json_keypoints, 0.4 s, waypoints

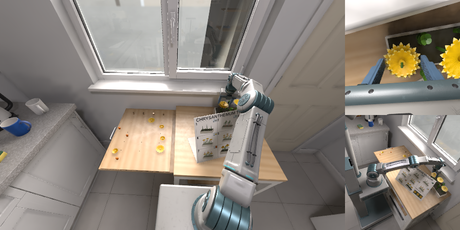R 754 -210 155, 15 -3 -99, -17 -99 0, 71. Base. Head 3 46. Camera 4 154 768, 70 3 -72, 5 -100 0
{"arm": {"points": [736.2, -206.8, 273.8, 761.8, -165.1, 155.2, 746.7, -255.0, 155.3]}, "base": [0.0, 0.0, 0.000], "head": [0.049, 0.798]}

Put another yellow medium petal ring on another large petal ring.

{"arm": {"points": [736.1, -197.0, 320.6, 761.8, -155.4, 201.9, 746.7, -245.3, 202.1]}, "head": [0.053, 0.799]}
